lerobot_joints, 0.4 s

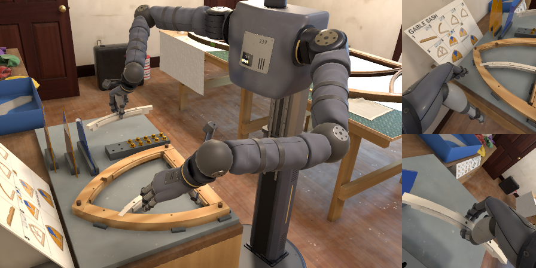R joints 85 74 -116 119 50 -94 144, 387 -442 117, 0 0 -100, 0 -100 0, 23, tips 16 27 125, 20 65 125, 4 65 124, -9 40 66, -21 39 60. L joints 59 35 -47 65 92 -78 -25, 611 197 194, -31 -22 -93, -66 75 4, 96, tips 15 12 123, 21 -106 124, 4 -106 125, -13 -107 122, -28 -104 102. Torso joints 829. Base. Camera 1055 768 761, -60 -65 -47, -75 66 3
{"right_j1.pos": 85.3, "right_j2.pos": 73.6, "right_j3.pos": -116.2, "right_j4.pos": 119.2, "right_j5.pos": 49.7, "right_j6.pos": -93.8, "right_j7.pos": 144.3, "right_grip.pos": 24, "right_thumb_x.pos": 16.5, "right_thumb_y.pos": 27.0, "right_thumb_z.pos": 124.6, "right_index_x.pos": 20.5, "right_index_y.pos": 65.2, "right_index_z.pos": 125.1, "right_middle_x.pos": 3.9, "right_middle_y.pos": 64.9, "right_middle_z.pos": 124.4, "right_ring_x.pos": -9.5, "right_ring_y.pos": 40.0, "right_ring_z.pos": 65.7, "right_little_x.pos": -21.3, "right_little_y.pos": 39.0, "right_little_z.pos": 59.7, "left_j1.pos": 58.6, "left_j2.pos": 35.4, "left_j3.pos": -46.8, "left_j4.pos": 65.1, "left_j5.pos": 91.7, "left_j6.pos": -77.8, "left_j7.pos": -24.9, "left_grip.pos": 100, "left_thumb_x.pos": 15.1, "left_thumb_y.pos": 12.0, "left_thumb_z.pos": 123.1, "left_index_x.pos": 21.1, "left_index_y.pos": -105.7, "left_index_z.pos": 124.2, "left_middle_x.pos": 4.0, "left_middle_y.pos": -106.2, "left_middle_z.pos": 125.3, "left_ring_x.pos": -12.5, "left_ring_y.pos": -106.9, "left_ring_z.pos": 121.5, "left_little_x.pos": -28.1, "left_little_y.pos": -104.4, "left_little_z.pos": 102.2, "t1.pos": 828.8, "forward.pos": 0.0, "left.pos": 0.0, "turn_left.pos": 0.0}

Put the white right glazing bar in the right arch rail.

{"right_j1.pos": 89.6, "right_j2.pos": 71.7, "right_j3.pos": -119.1, "right_j4.pos": 125.0, "right_j5.pos": 39.4, "right_j6.pos": -86.0, "right_j7.pos": 125.5, "right_grip.pos": 9, "right_thumb_x.pos": 16.7, "right_thumb_y.pos": 41.2, "right_thumb_z.pos": 120.9, "right_index_x.pos": 20.7, "right_index_y.pos": 59.2, "right_index_z.pos": 123.6, "right_middle_x.pos": 4.5, "right_middle_y.pos": 57.8, "right_middle_z.pos": 121.7, "right_ring_x.pos": -9.5, "right_ring_y.pos": 40.0, "right_ring_z.pos": 65.7, "right_little_x.pos": -21.1, "right_little_y.pos": 39.2, "right_little_z.pos": 59.6, "left_j1.pos": 58.5, "left_j2.pos": 35.4, "left_j3.pos": -46.8, "left_j4.pos": 65.2, "left_j5.pos": 91.7, "left_j6.pos": -77.7, "left_j7.pos": -25.0, "left_grip.pos": 100, "left_thumb_x.pos": 15.1, "left_thumb_y.pos": 12.0, "left_thumb_z.pos": 123.1, "left_index_x.pos": 21.1, "left_index_y.pos": -105.7, "left_index_z.pos": 124.2, "left_middle_x.pos": 4.0, "left_middle_y.pos": -106.2, "left_middle_z.pos": 125.3, "left_ring_x.pos": -12.5, "left_ring_y.pos": -106.9, "left_ring_z.pos": 121.5, "left_little_x.pos": -28.1, "left_little_y.pos": -104.4, "left_little_z.pos": 102.2, "t1.pos": 829.3, "forward.pos": 0.0, "left.pos": 0.0, "turn_left.pos": 0.0}
